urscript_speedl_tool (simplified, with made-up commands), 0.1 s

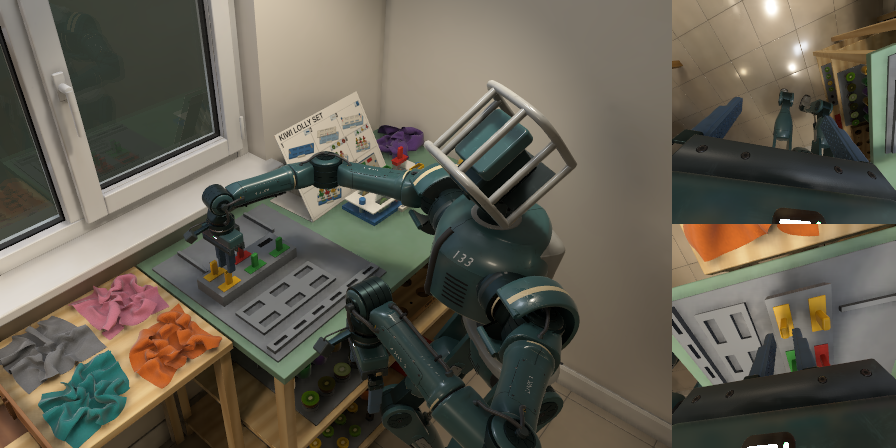R -283 1021 1178, 0 100 0, -75 0 66, 24. L 57 886 700, 0 100 0, -24 0 97, 110. Base. Camera 1136, 0 60 80, 100 0 0

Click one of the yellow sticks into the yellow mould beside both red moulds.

right: speedl(in_tool([0.000, 0.008, 0.096, 0.00, 0.00, 0.00]), a=5)
right: rq_move(199)
left: speedl(in_tool([0.000, 0.000, 0.000, 0.00, 0.00, 0.00]), a=5)
left: rq_move(0)
set_base([0.000, 0.000, 0.00])
